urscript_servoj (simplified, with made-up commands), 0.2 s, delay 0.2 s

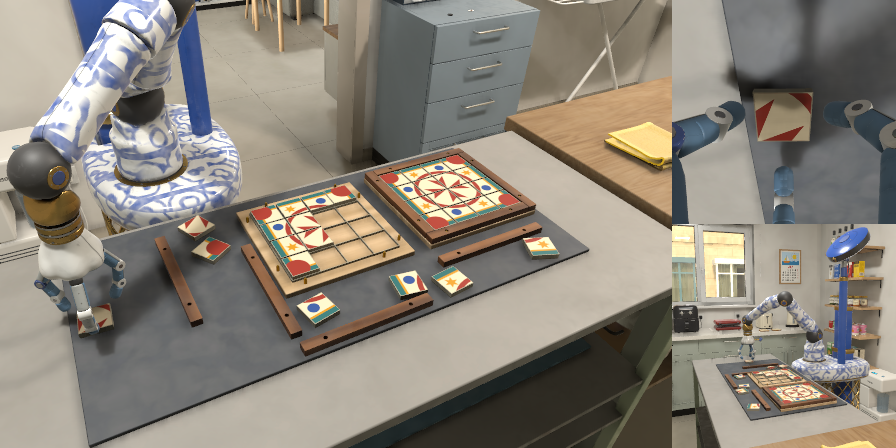R joints -19 40 -58 105 40 58 -112, 471 -181 50, 0 0 -100, 55 83 0, 69, tips 0 -42 146, 37 22 146, -37 21 147. Torso joints 520. Base. Camera 1181 -119 680, -70 37 -61, 46 89 1
servoj([-0.3300, 0.6950, -1.0138, 1.8299, 0.6899, 1.0207, -1.9506])
rq_move(131)
set_thumb([0.000, -0.042, 0.146])
set_index([0.037, 0.022, 0.146])
set_middle([-0.037, 0.021, 0.147])
set_torso([0.520])
set_base([0.000, 0.000, 0.0000])

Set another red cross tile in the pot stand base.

servoj([-0.3084, 0.7233, -0.9719, 1.8546, 0.7227, 0.9593, -1.9716])
rq_move(155)
set_thumb([0.000, -0.034, 0.146])
set_index([0.030, 0.018, 0.146])
set_middle([-0.029, 0.017, 0.147])
set_base([0.000, 0.000, 0.0001])
